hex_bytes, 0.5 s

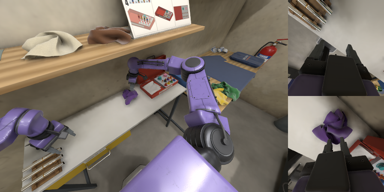R -92 518 556, -15 99 2, 11 0 99, 28. L -377 486 143, 0 100 0, 37 0 93, 74. Base. Head -38 48. Camera 617, 0 74 67, 100 0 0

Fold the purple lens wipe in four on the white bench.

8039199D37F5747805EA480080080080080080037A800800800800800
